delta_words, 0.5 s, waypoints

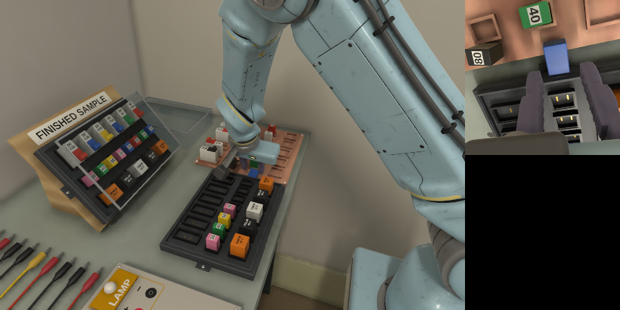R 41 451 610, 11 95 30, 93 1 -37, 32. Base. Camera 1351, 1 57 82, 100 -1 0

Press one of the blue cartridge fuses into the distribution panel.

R right 5 down 25 away 7 cw 1 close 4
